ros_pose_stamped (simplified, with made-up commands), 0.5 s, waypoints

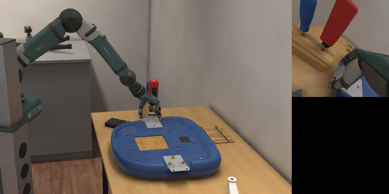R 382 -534 76, 8 3 -100, 39 -92 0, 46, tips 15 4 124, 15 88 125, 6 43 69. Base. Camera -1284 -861 787, 92 19 -34, 21 -98 3
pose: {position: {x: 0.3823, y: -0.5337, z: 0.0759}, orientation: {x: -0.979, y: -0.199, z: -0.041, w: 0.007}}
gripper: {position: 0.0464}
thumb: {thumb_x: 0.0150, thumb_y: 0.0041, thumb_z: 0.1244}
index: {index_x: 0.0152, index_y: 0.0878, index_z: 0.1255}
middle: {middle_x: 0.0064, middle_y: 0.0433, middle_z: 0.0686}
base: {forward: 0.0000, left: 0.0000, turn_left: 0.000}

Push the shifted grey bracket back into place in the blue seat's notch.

pose: {position: {x: 0.3826, y: -0.5342, z: 0.0757}, orientation: {x: -0.979, y: -0.199, z: -0.040, w: 0.007}}
gripper: {position: 0.0539}
thumb: {thumb_x: 0.0151, thumb_y: -0.0007, thumb_z: 0.1244}
index: {index_x: 0.0152, index_y: 0.0932, index_z: 0.1255}
middle: {middle_x: 0.0064, middle_y: 0.0433, middle_z: 0.0706}
base: {forward: 0.0000, left: 0.0000, turn_left: -0.001}
